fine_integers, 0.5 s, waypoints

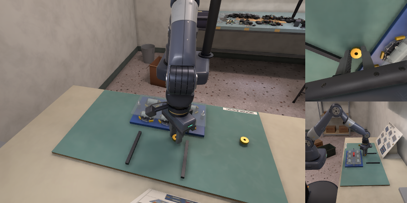R 579 76 30, 0 0 -100, -70 -71 0, 24. Base. Camera 938 105 476, -74 -22 -63, -27 96 -3
57852,7577,2956,-29007,11954,35,2425,0,0,0

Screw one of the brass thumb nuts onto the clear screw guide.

57346,7954,5260,-28953,12000,-21,0,1,-1,-1
